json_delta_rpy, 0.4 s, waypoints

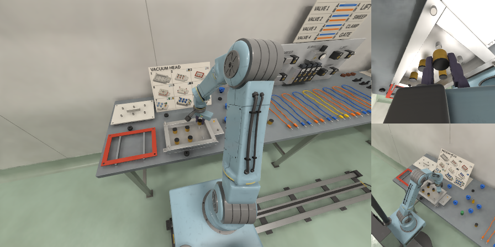R 498 -12 77, 0 0 -100, -69 -73 -1, 27. Base. Camera 17 168 624, 65 -14 -75, -21 -98 0

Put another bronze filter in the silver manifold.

{"arm": {"position": {"x": 0.6, "y": 1.6, "z": -9.8}, "rotation": {"roll": 0.1, "pitch": 0.0, "yaw": 0.0}, "grip": 0.24}}
